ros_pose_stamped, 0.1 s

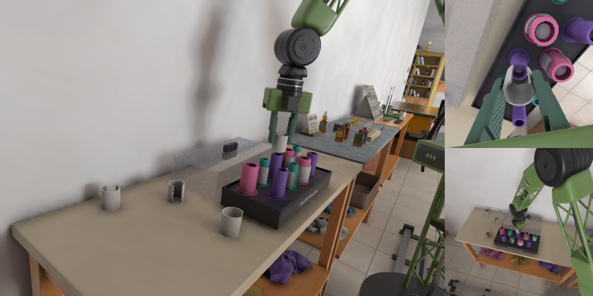R 739 -64 138, 0 0 -100, -99 13 0, 36. Base. Camera 1114 600 332, -30 -91 -29, -95 28 11
pose: {position: {x: 0.7394, y: -0.0636, z: 0.1379}, orientation: {x: -0.658, y: 0.753, z: 0.001, w: 0.001}}
gripper: {position: 0.0362}
base: {forward: 0.0000, left: 0.0000, turn_left: 0.000}

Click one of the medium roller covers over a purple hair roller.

pose: {position: {x: 0.7403, y: -0.0641, z: 0.1340}, orientation: {x: -0.659, y: 0.752, z: 0.001, w: 0.001}}
gripper: {position: 0.0274}
